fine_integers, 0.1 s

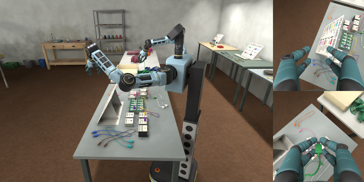R 551 -372 413, 47 -17 -87, -34 -94 0, 5, tips 19 -11 131, 19 11 131, -19 15 132, -19 -15 132. L 574 361 504, 39 -40 -83, -71 -70 0, 40, tips 19 28 131, 19 -28 131, -19 -28 131, -19 28 131. Base. Camera -244 1247 888, 42 -80 -43, -89 -46 -2
55128,-37167,41346,29100,-5038,7812,500,1857,-1061,13141,1857,1059,13064,-1857,1464,13215,-1857,-1465,13231,57430,36084,50404,25915,-10802,7871,4025,1857,2833,13129,1857,-2811,13144,-1857,-2790,13103,-1857,2789,13077,0,0,0

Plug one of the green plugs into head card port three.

54877,-36522,41393,29190,-4642,7826,519,1857,-1065,13059,1857,1050,13065,-1857,-2433,10769,-1857,2439,10730,57479,36128,50371,25910,-10793,7860,4028,1857,2833,13126,1857,-2815,13139,-1857,-2780,13142,-1857,2764,13099,14,-2,0
